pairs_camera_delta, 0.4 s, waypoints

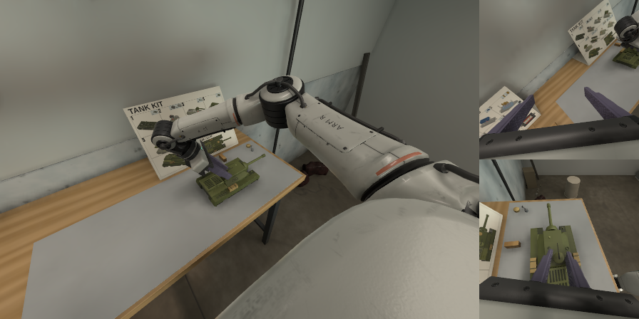R -52 48 605, 55 43 72, 39 63 -67, 33. L -471 77 157, -23 2 97, 97 14 22, 128. Base. Camera 514, 0 -75 -67

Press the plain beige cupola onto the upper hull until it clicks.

R: position x=-2 y=-29 z=-12 rotation rx=+0.0 ry=-3.0 rz=-2.6 | L: position x=+0 y=+0 z=+0 | base forward=+0 left=+0 turn_left=+0.0
